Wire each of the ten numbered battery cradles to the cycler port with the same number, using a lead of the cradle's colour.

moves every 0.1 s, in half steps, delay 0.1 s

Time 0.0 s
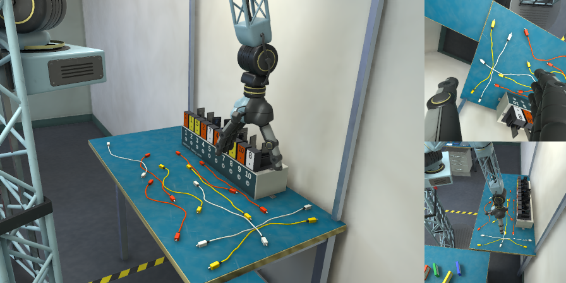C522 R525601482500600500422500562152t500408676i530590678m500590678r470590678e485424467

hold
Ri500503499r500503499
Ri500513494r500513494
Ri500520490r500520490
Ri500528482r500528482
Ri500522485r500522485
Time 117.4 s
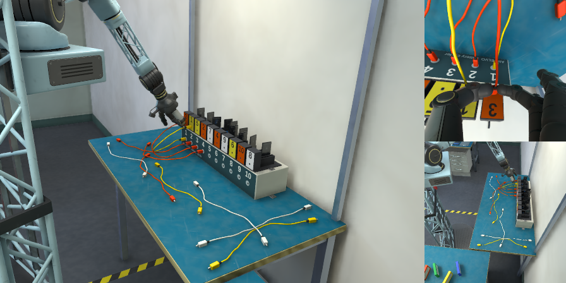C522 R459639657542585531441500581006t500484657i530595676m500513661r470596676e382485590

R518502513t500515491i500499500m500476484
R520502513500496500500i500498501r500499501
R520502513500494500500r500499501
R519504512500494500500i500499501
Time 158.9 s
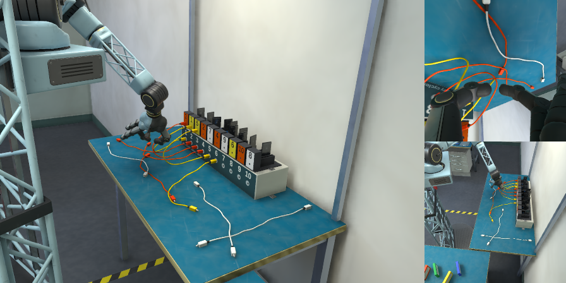C522 R427646617486588545402480508013t500481658i530624657m500517660r470624657e357501587

R409500575497474498500e446488485
R411500576497474498500e449490485
R411502576495472496500e452498484
R414502578496470495500e456506485
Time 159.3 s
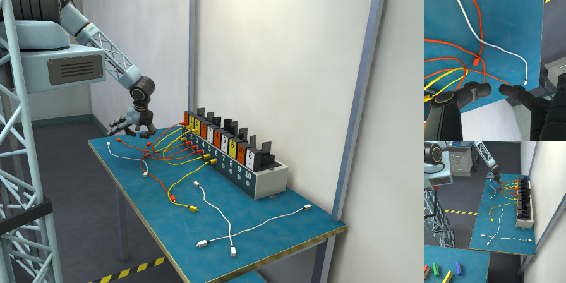C522 R409646633480590539402483489013t500481658i530624657m500517660r470624657e346499584

R416506582496466495500
R421508583496464495500
R431514583496462495500
R442514581499462494500e498538499
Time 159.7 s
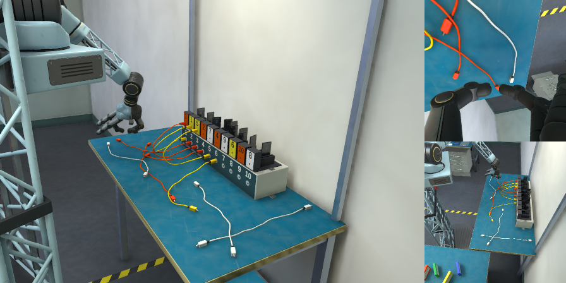C522 R392648650475592530407486465013t500481658i530624657m500517660r470625657e341503582

R455518577499462494500e506548499
R470520570499460492500e515558504
R483524567500460493500
R489528562500460493500
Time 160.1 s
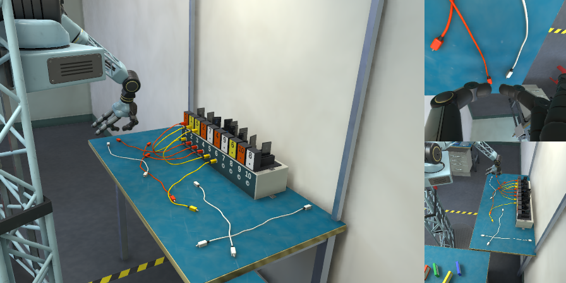C522 R385652663473594522418489444013t500481658i530624657m500517660r470625657e343510583

R492528561502462494500
R492534554502466494500
R495538536501478496500
R497536518501488498500
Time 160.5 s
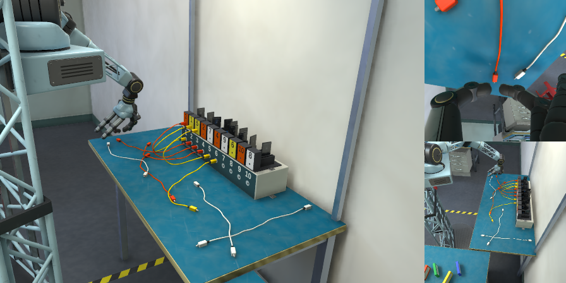C522 R383658675472595515435493424013t500481658i530624657m500517660r470625657e352523584

R499524504
hold
hold
hold
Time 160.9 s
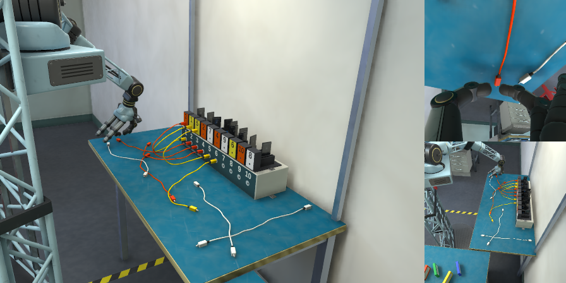C522 R383662676472595514438493422013t500481658i530624657m500517660r470625657e356529584

R500504497502502507500
R499510494505502516500
R500514493508504523500
R499516492509504524500
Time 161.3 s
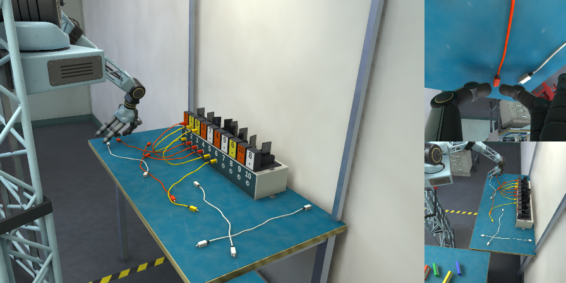C522 R383664675466592517437490423013t500481658i530624657m500517660r470625657e358529584

R496520492508504523500
R498526493507502520500
R501526496505500514500
R501524496502500507500t500502500m500498500
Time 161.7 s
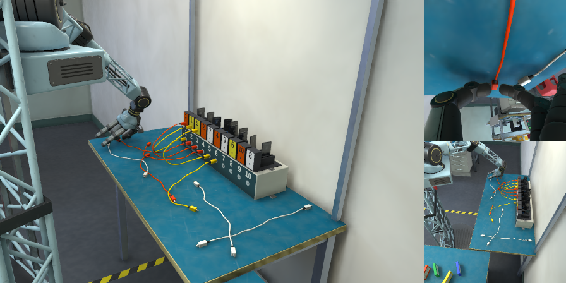C522 R382668674453585522437485424013t500481658i530624657m500517660r470625657e366531586

R498514499t500505500m500495500
Rm500495500
Rt500504500m500495500
R501502498t500499500m500499499
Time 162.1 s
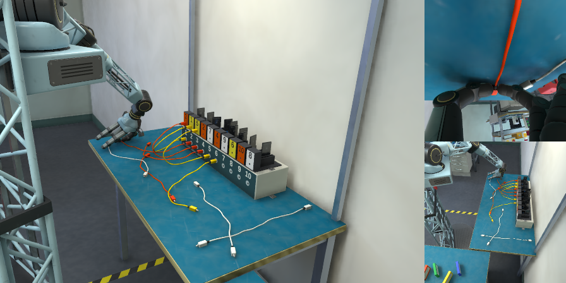C522 R382670674451584523437485424007t500484658i530624657m500514661r470625657e369534585

Rt500503497i500497503m500492495r500498502
Rt500507495i500493506m500485491r500494505
Rt500510494m500481489r500492506
Ri500492506r500492506
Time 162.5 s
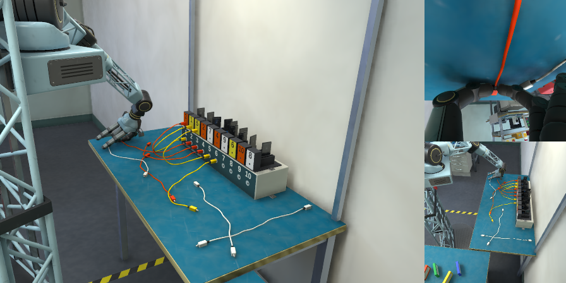C522 R382670674451584523437485423007t500484657i530621661m500514660r470621660e369534585

R501500498i500492506r500492506
R501486498t500510495i500492506m500483490r500492505
R502466497500502500500t500509495i500492505m500484491r500492505
R509444494499510502500i500492505m500485492r500492505
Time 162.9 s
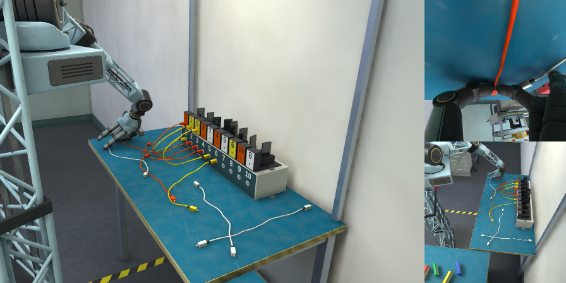C522 R382669674451584523437485424006t500484658i530612668m500513660r470611667e369534585

R518430486499520502500t500509495i500492505m500486492r500492505
R531422478499530502500i500492505m500487493r500492505e461416509
R536418472498536503500t500508495i500493504r500492504
R541420468498540503500i500496502r500493503
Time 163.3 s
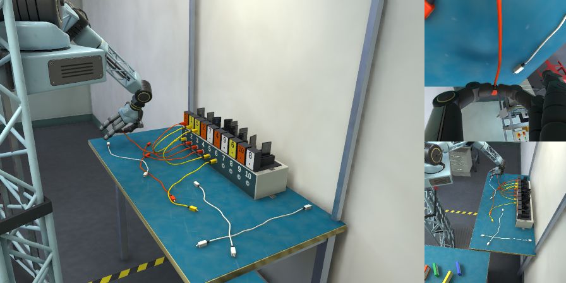C522 R386655671455584530426484435006t500484658i530602673m500513660r470602673e362519587

R542426467498540503500r500494502
R550434463496540502500i500498500m500488493r500496502
R557440457498540503500i500498501
R566450452498540503500e500436497
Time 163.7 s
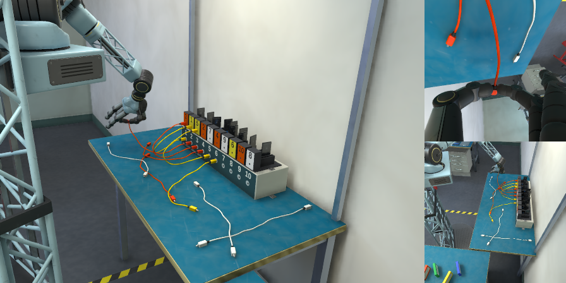C522 R396640664463583541411481459006t500484658i530598675m500513660r470595676e357500587

R576458445498540503500i500497501e504452498
R585468439498540503500
R591478435499538504500
R593486432499536504500e534478505
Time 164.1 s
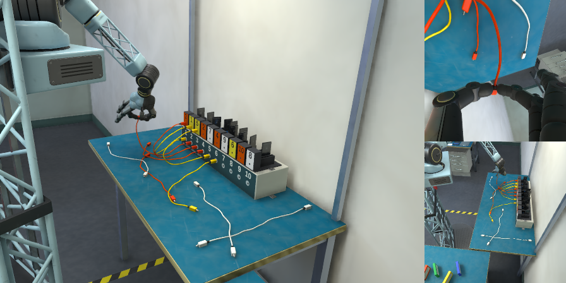C522 R412632652474583550403478486006t500484658i530595676m500513660r470594676e358489587

R595494429499536502500
R594498431499536502500
R596502432500536503500e547500507
R596506432500538503500e542506507
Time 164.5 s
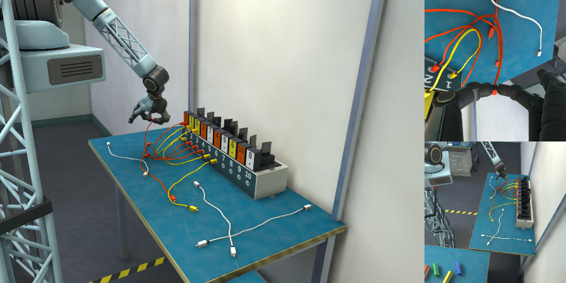C522 R432630638486583555404476512006t500484658i530595676m500513660r470594676e366485588

R590510433500538503500e542508507
R583512439500540503500e541506505
R575516446500540503500
R566520452502542501500
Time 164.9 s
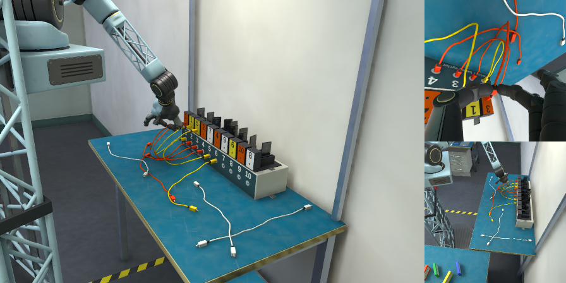C522 R452633624501582557413473540006t500484658i530595676m500513660r470594676e377487590

R555522459502542501500
R547526463502542501500
R544528468502540501500
R543530469503540502500e510524503
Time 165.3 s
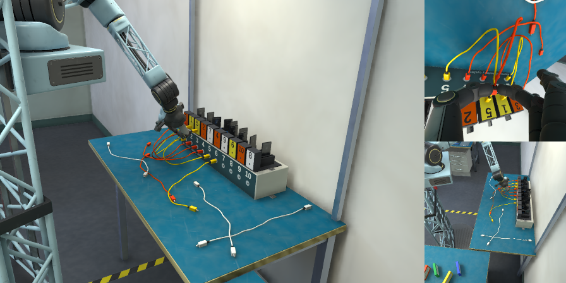C522 R462638617515581556426471561006t500484658i530595676m500513660r470594676e381489590

R541530475503538502500
R536530485502528501500
R529524494500518500500
R518514499
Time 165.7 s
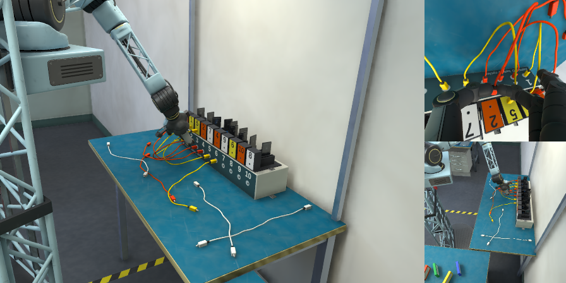C522 R470644613526581553443469576006t500484658i530595676m500513660r470594676e385493591

hold
R500500500t500509495m500487492
hold
R502498501
R508490506
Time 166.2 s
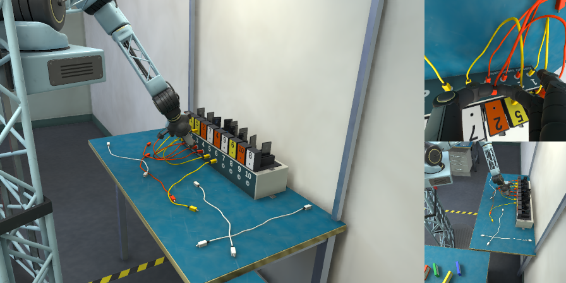C522 R472645613527581552445469577006t500484658i530595676m500513660r470594676e386495591

R517480510
R526472515
R531472516
R530480517
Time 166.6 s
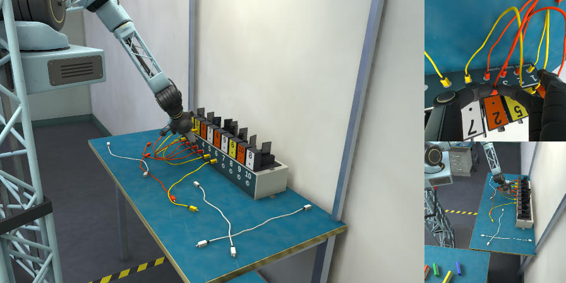C522 R475641615527581552444469577006t500484658i530595676m500513660r470594676e390490590

R525490516
R519496512
R514500505
R509500504
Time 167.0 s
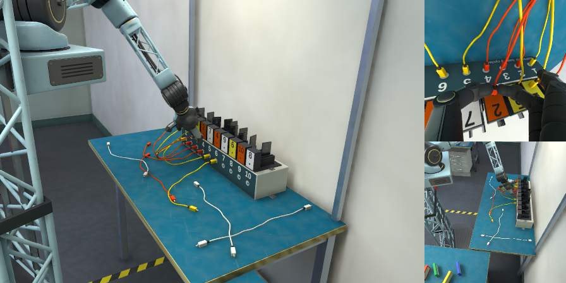C522 R480639618527581552444469577006t500484658i530595676m500513660r470594676e393489590

R508500503
hold
hold
hold
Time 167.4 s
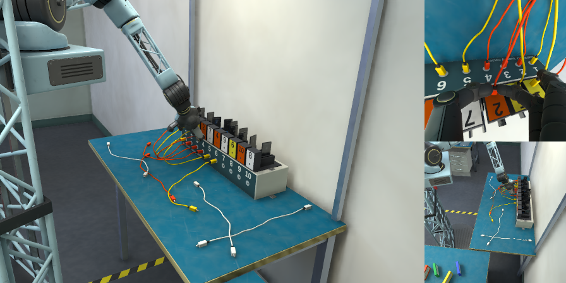C522 R481639618527581552444469577006t500484658i530595676m500513660r470594676e395489590

R506500505t500512493i500502499m500481489r500502499
R511500508500498500500t500515491m500476485
R514500511500496500500t500516490i500501500m500476484r500501499e507508500
R516500515501496498500i500499500e507510500
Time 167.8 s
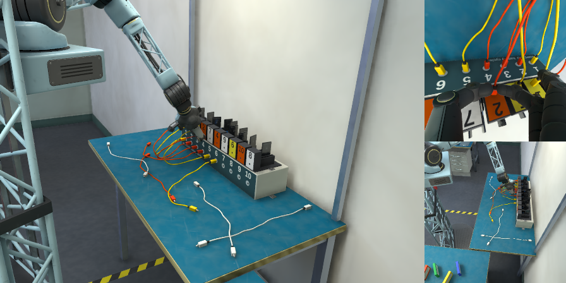C522 R482639619527581552444469577006t500484658i530596675m500513660r470596676e395489590

R518502516501494498500r500499500e510508500
R518502516501494498500
R515500514
hold
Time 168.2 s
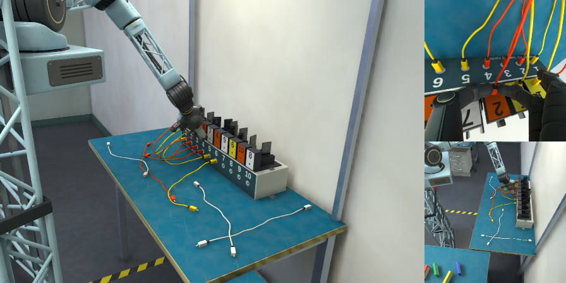C522 R483639620526581553441470575007t500484658i530594676m500514660r470595676e396491590

hold
R504498508t500508496m500486493
R496498502t500499500m500499500
R494500501m500501500
R493498500500498500500
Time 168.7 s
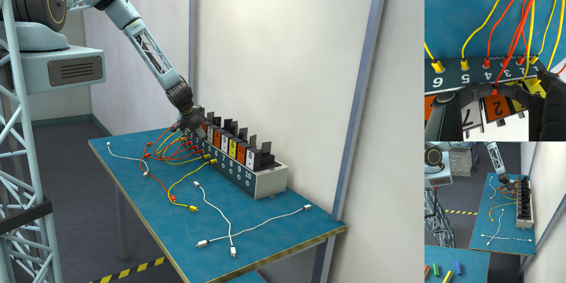C522 R483639620526580553441470575007t500483658i530594676m500513660r470595676e396491590

R489490492t500499500m500502500
R486480482t500498500i500502499m500502500r500502499
R492470467t500497500i500504498m500503500r500504498
R504468451t500498500i500515492r500514493
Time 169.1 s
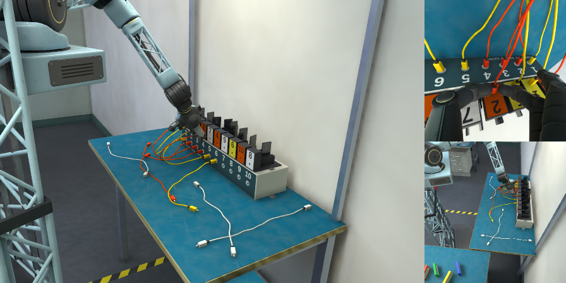C522 R481637618526580554441470574010t500482658i530595676m500515661r470595676e394489590

R523478430i500520489r500516491e518492499
R539492411r500520488e536508499
R545502399i500515490r500517488e551520498
R548504396499500502500i500511492r500513491e561524495
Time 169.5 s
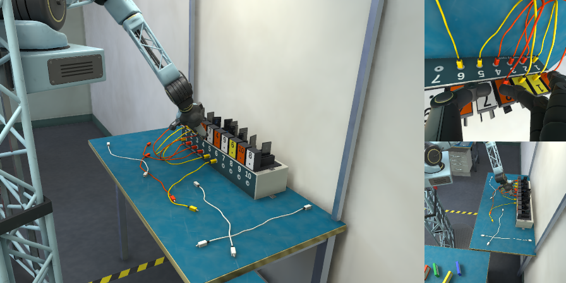C522 R486633603526580554440470574013t500480658i530614665m500517661r470614665e400488589

R548504396r500507494e565528493
R549508394497500500500i500504496e566532492
R551508395e567534490
R551508395r500501499e572536487
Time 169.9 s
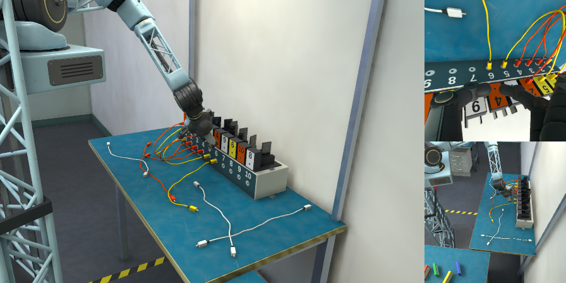C522 R494634584526581553441470575014t500480658i530623658m500517661r470623658e410492588

R548508396e575538483
R549510394e579540481
R551510395497502500500e579538474
R549512394e580542470
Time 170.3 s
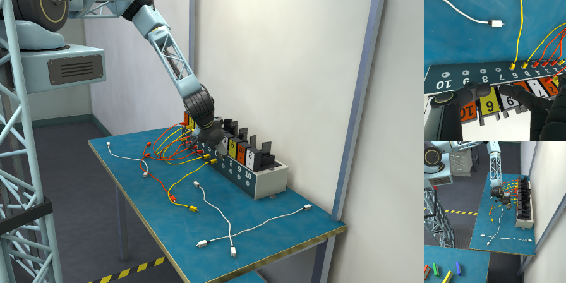C522 R504635562526581552441471575014t500480658i530624657m500517661r470624657e425500585

R549508397e581542465
R551510395e580544463
R554510398497500500500e578542459
R554512398e580542453
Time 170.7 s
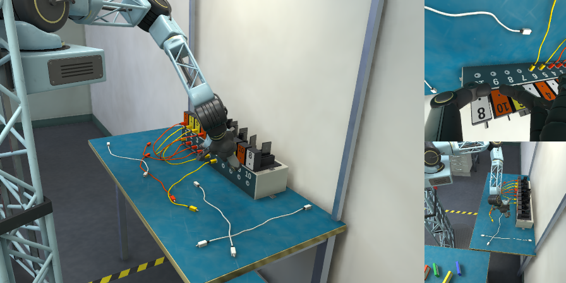C522 R514637541526582551441471576014t500480658i530624657m500517661r470624657e442509578

R555514399497500500500e578544449
R559512401497502500500
R563512405
R567516407496502499500e570536440
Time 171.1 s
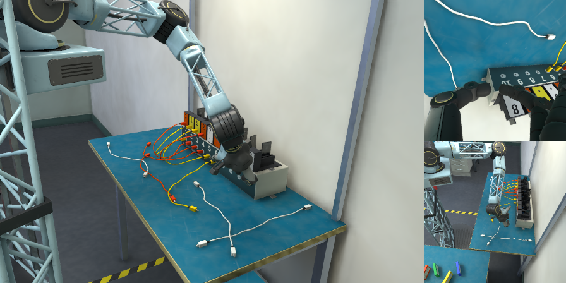C522 R526640520525583550441472576014t500480658i530624657m500517661r470624657e458517567

R575518413493502500500e561538441
R579518424492502501500e556534442
R590520440492502501500e548530446
R597526457489502502500
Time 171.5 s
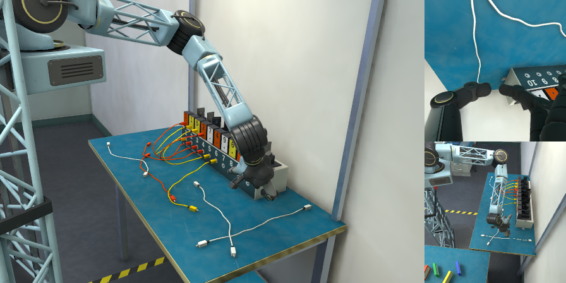C522 R541643502525585546442475578014t500480658i530624657m500517661r470624657e472524555

R601528495484502501500
R599526531482504501500
R589526564482504501500e488514509
R581526578483504500500e482518514
